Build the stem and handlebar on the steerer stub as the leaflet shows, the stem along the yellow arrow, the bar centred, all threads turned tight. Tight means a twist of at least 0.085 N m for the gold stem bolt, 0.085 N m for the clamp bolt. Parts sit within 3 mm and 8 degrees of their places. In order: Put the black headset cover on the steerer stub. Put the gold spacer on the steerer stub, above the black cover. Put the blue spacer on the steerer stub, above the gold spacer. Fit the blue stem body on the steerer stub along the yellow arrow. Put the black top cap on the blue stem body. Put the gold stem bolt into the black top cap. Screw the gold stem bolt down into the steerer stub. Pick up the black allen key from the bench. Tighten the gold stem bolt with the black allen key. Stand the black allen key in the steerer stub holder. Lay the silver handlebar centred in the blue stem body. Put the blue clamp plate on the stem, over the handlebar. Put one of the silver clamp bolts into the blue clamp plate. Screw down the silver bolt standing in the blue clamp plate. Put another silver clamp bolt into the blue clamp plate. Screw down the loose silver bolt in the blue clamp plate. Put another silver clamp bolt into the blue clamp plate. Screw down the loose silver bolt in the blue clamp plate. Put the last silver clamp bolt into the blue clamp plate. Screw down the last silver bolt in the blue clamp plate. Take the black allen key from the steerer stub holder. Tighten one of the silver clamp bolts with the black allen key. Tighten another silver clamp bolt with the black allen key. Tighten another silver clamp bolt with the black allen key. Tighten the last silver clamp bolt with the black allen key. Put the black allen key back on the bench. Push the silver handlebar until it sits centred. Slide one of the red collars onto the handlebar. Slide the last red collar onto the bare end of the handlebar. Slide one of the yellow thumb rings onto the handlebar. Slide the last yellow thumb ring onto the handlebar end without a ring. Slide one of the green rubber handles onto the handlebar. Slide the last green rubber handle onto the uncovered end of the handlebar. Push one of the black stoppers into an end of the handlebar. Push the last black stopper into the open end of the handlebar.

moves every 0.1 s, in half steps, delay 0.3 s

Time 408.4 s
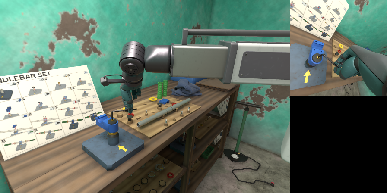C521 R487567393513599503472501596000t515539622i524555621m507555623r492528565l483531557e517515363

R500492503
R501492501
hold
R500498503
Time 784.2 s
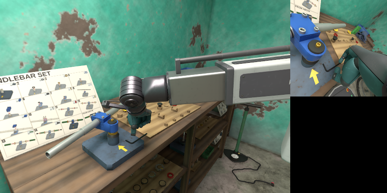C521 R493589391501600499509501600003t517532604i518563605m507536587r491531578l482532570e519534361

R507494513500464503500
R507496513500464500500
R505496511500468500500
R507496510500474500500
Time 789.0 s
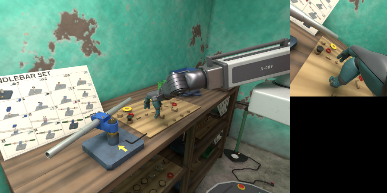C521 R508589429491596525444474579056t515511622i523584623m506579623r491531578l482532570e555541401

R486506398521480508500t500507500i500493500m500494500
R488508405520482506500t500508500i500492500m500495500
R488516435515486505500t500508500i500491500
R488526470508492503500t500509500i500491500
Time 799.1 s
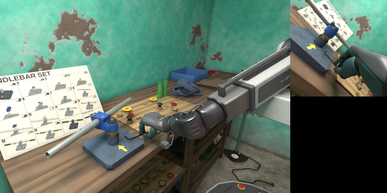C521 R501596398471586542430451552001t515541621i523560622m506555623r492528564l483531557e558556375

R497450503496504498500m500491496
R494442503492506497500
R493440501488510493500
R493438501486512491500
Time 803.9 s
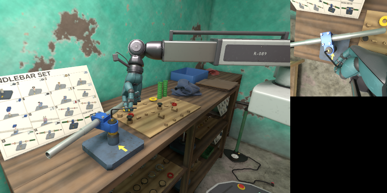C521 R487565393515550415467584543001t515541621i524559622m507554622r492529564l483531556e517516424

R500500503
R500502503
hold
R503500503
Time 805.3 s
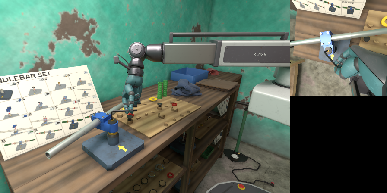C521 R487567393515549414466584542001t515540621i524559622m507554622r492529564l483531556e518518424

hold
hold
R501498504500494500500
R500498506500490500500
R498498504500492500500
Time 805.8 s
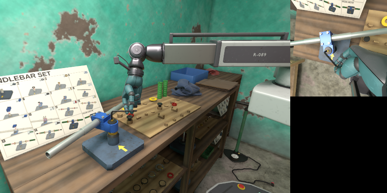C521 R487567393515549414466584542001t515540621i524559622m507554622r492529564l483531556e518518424

hold
R504500502499504501500
R506500500499510501500
R504498502500508500500
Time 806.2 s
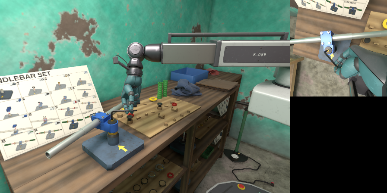C521 R487567393520550415464584541001t515540621i524559622m507554622r492529564l483531556e516518425

hold
R501500501500508500500
R500500500500512500500
R501498501500508500500
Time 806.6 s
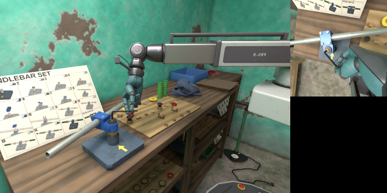C521 R488567393516550415466584542001t515540621i524559622m507554622r492529564l483531556e518518425

R500498503
R497500506500494500500t500512496
R494500508499488499500
hold
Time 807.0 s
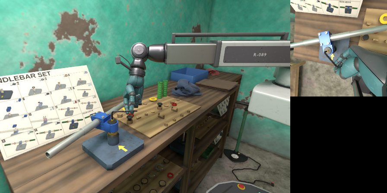C521 R488567393511550414468584544001t515540621i524559622m507554622r492529564l483531556e520518424

R498500504500496500500
R498500504500492500500t500514494i500498499m499491495
R496498504499488501500
R496498504499492501500
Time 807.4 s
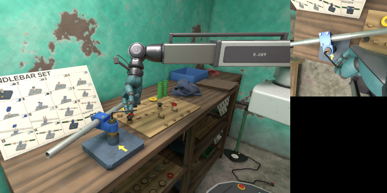C521 R487567394515549414467584542001t515540622i524559622m507553622r492529564l483531556e517519425

R498500504500496500500
R500500503500496500500
R500500503500492500500
hold
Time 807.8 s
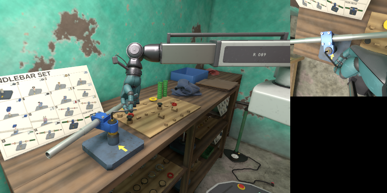C521 R487567394521549415463584540001t515540622i524559622m507553621r492529564l483531556e515519426

R501500501500500500500
R504500499500510500500
R504500496500518500500
R506500495500522500500
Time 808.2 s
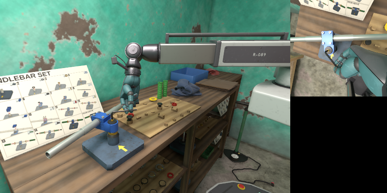C521 R487567394524549416462584538001t515540622i524559622m507553622r492529564l483531556e514519426

R507500493500522500500
R506500497500514500500
hold
R497498508500492500500
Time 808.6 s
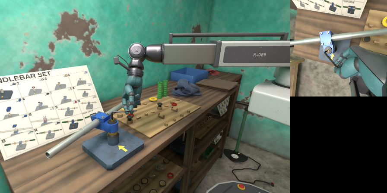C521 R487568393513549414468584543001t515540622i524559622m507553622r492529564l483531556e520519423

R495498510500484500500
R497500508
R498500504500496500500
hold
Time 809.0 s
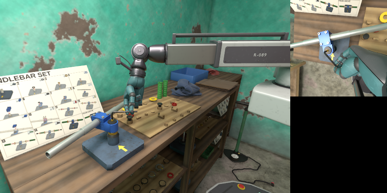C521 R488568392511549414468584544001t515540622i524559622m508554622r492529564l483531556e520519424

hold
hold
R500494503
R500490503
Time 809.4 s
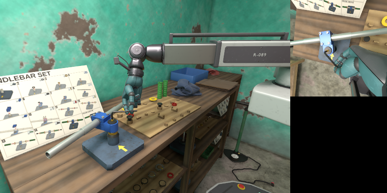C521 R487568393516550415466584542001t515540622i524559622m508554622r492529564l483531556e518519424

R500488503
R500488503
R500490503
Rt501514494i500497500
hold
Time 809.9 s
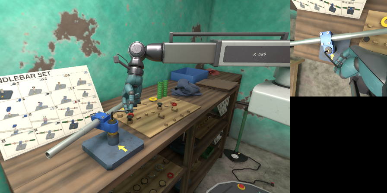C521 R487566393516550415466584542001t516540622i524559622m508554622r492529564l483531556e517517424

hold
R498500504496494501500
R497500506494488503500
R500500506496490501500
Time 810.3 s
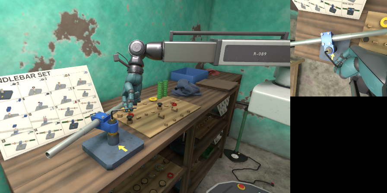C521 R487565393516550415466584542001t516540622i525560622m508554622r492529564l483531556e517516424

R501500504499496501500
hold
R500498503
hold
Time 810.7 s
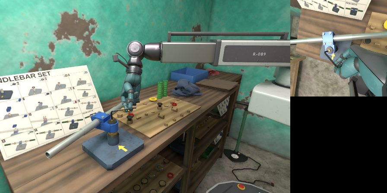C521 R487565394521547414463585538001t516540622i525560622m508554622r492529564l483531556e516518426

R501498504500502500500
R500498506500504500500
hold
Rt499514494i499497499m498491496
hold
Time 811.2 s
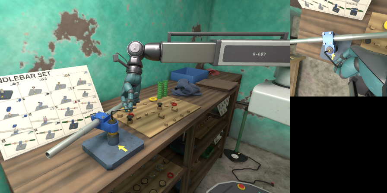C521 R487565394520548414463584538001t516540622i525560622m508554622r492529564l483531556e516517426

hold
R501502504
R501504504
hold
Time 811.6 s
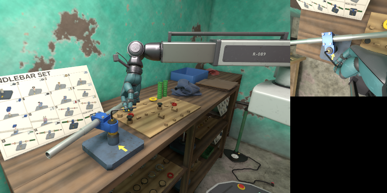C521 R487565394519548414463584539001t516540622i524560622m507554622r492529564l483531556e516517426

R501500504
R503502503
R501504501
hold
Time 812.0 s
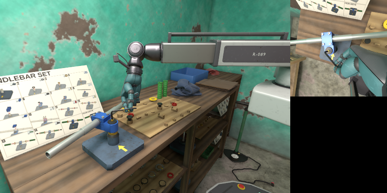C521 R487566394519548414463584539001t516541622i524560622m507554622r492529564l483531556e516518427

hold
R500500503
R500502503
hold
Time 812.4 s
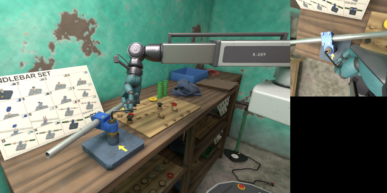C521 R487567394519548414463584539001t516541622i524560622m507554622r492529564l483531556e516518426

hold
R501502504
Rt498514494m499492496
hold
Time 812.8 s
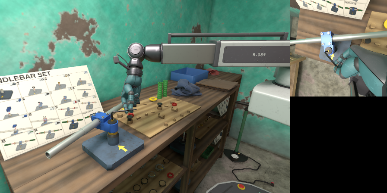C521 R487567394519548414463584539001t516540622i524560622m507554622r492529564l483531556e516519426

hold
hold
R503504503498500507500
R503506503497500511500
R504508504497500511500
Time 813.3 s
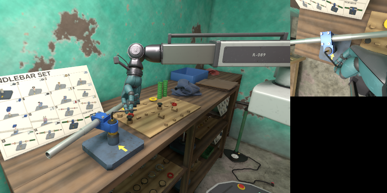C521 R487567394519548414463584539001t515541622i524560622m507554622r492529564l483531556e517519427

R504508504497502511500
R506508503497500514500
R503506503497500514500
R501504504
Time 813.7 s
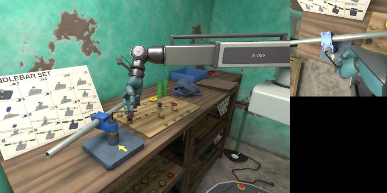C521 R488569394515547413457582537001t515540622i524559622m507554622r492529564l483531556e521522427

Rt500510496m499494497r500500499
Rt500504499i500499500m500498499
Rt500499500i500501500m500501500r499500500
Rr499500500
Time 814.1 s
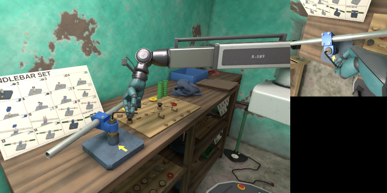C521 R488570395512547412451579536001t515540622i524559622m507554622r492529564l483531556e524523428

Rt500500499i500502500m500501500r500501500
Rt500500499m500501500r500500499
Rt500498500i500503501m500503500
Rt500493500i500506500m500508500r500500503l500500503
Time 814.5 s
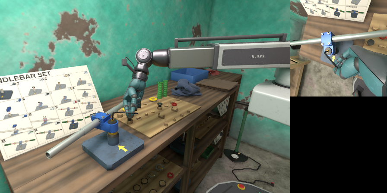C521 R488570395512547412451579536005t515538622i524560622m506555622r491529564l482531557e524524428

Rt500491500m500509500r500499506l500500505
Rt500494500i500503500r500502509l500501510
Ri500499500r500502507l500501506
Rr500501505
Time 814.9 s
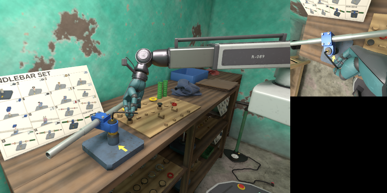C521 R488570395512547412451579536014t515534622i524565623m507560622r492529566l482530558e524524428

Rr499501503l500500504
Rr499501504l500501506
R501498504
R500494511l500501502
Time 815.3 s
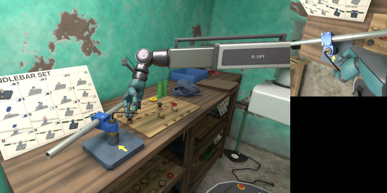C521 R488570395512547412451579536021t515529622i524565623m507565622r492530574l482531565e524524428

R498490518l500501501
R498488524
R498488524
R498486524
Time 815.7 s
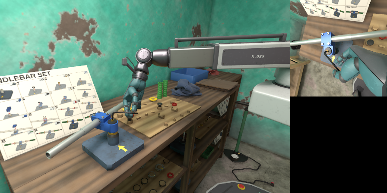C521 R488570396512547412451579536020t515529622i524565623m507565622r491531579l482532570e524523430

R498488521
R500492514
hold
hold
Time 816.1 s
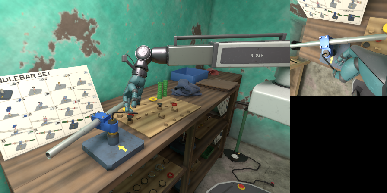C521 R487567401511547412451579536020t515529622i524565623m507565622r491531579l482532570e523521433

hold
R499496499510500496500t500502500i500499500m500499501
R499494496520500489500
R499492493529502487500m500499500
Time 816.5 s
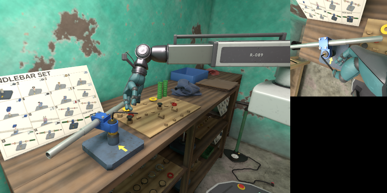C521 R487566401512547412451579536020t515529622i524565623m507565622r491531579l482532570e523520434

R499492490533504488500
R500492489534504490500
R500490489536504491500
R500490489536506494500
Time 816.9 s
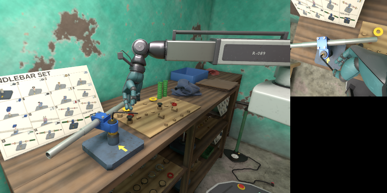C521 R487566400515562423459574552018t515531622i524564623m507564623r491531579l482532570e520514424

R500492489535506497500
R500492489537506498500
R500492489537508501500
R500492489537508504500
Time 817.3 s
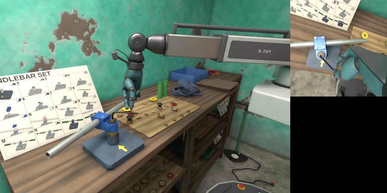C521 R487565398516580442464559572017t515531622i524564623m507564623r491531579l482532570e518509410

R502494487534508507500
R502494487534508510500
R502496487534508512500
R503498489532508514500
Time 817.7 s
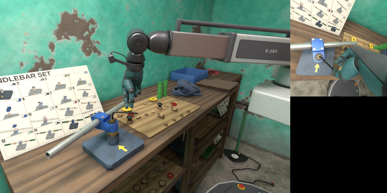C521 R487564396511593465468536588017t515531622i524564623m507564623r491531579l482532570e519507395

R503500489531508515500
R503506492526506514500
R502512493520504509500
R500508497510502505500
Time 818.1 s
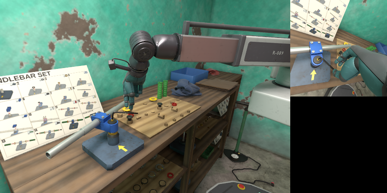C521 R487563394499599489471510595017t515531622i524564623m507564623r491531579l482532570e523511381

hold
hold
R501510504
R500520503
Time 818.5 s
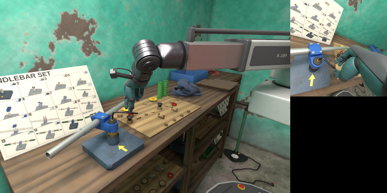C521 R487565393495600499473500596017t515531622i524564623m507564623r491531579l482532570e525514376

R500520503
R501516501
hold
hold
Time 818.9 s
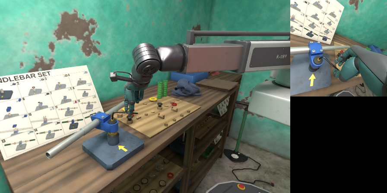C521 R487569393495600499473500596017t515531622i524564623m507564623r491531579l482532570e525517376

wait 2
Rt500501500i500497499m500499500
Rt500505500i500494499m500496500
Ri500495499
Rt500505500i500498500m500495500
Rt500504500i500498500m500495500
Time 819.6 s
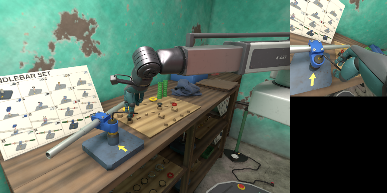C521 R487570393495600498473500596016t515532622i524562623m507563623r491531579l482532570e525518376

Rt500504500i500495499m500495500
Rt500504500m500495500
Rt499500500i500497499m500495500
R500500503t500503499m500499500r500500499
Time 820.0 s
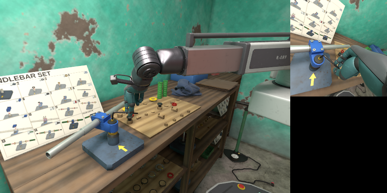C521 R487570393495600498473500596005t515538622i524558622m507557623r491531579l482532570e525518376

Rt501508496i499497499m499499498r500499496l501499498
Rl501499496
Ri499496499m500497499r501499496
Rt500507498m500496499r501499496l501499496
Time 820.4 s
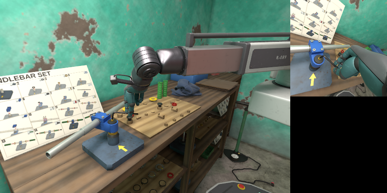C521 R487570393495600498473500596003t515537623i524555621m507555623r491531578l482532570e525518376

Rr500499496l501500496
Rr500499496
R500498503t501509497i499495498m500496498r500499496l501500498
R497496503500500494500t502514495i498493498m499494497r500499496l501500498
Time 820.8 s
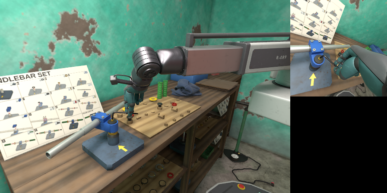C521 R487570393495600498473500596001t515539622i524555621m506555623r492530574l483531565e525518376

R496492501502500487500t502516493i498492497m499493496r500499496l501500497
R494490503503500486500m499493497r500499496l501500497
R494492503503500486500r500499496l500500497
R494492503503500486500r500500496
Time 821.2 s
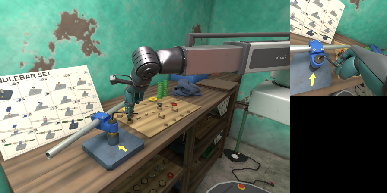C521 R487569393498600499473501596001t515539622i524555621m506554623r492529570l483531561e522517375

R496492501503500486500
hold
R499498501
Rt502515494m500492496r500501498l501500500
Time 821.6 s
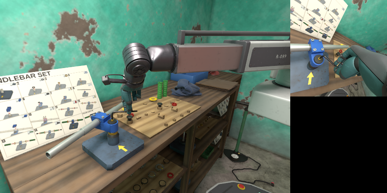C521 R486567393509600502473501596000t515540622i524555621m506555623r492528566l483531557e516516374

hold
hold
R501500504499500501500
R501500504497500503500
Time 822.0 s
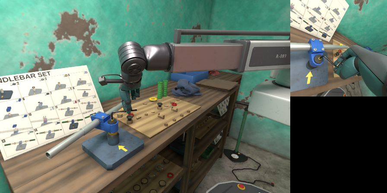C521 R485567392511599502473501596000t515539622i524555621m506554623r492529564l483531557e515515374

R500498506
R500496506500498500500
R501496501500500500500
R501496499500506500500
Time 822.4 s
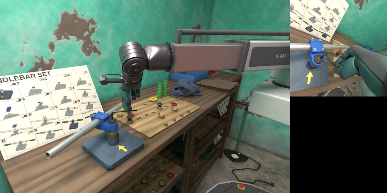C521 R485567393510599501473502596000t515539622i524555621m507554623r492529564l483531557e516515374

R501496501500502500500
R500494506500496500500
R501494504
R500494503
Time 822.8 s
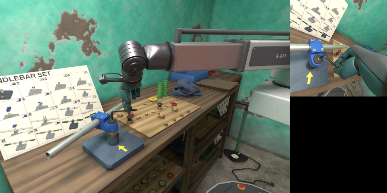C521 R485567392510599501475501597000t515539622i524555621m507554623r492529564l483531557e515515374

R500492503499502501500
R500490503
R501488501
R501488501
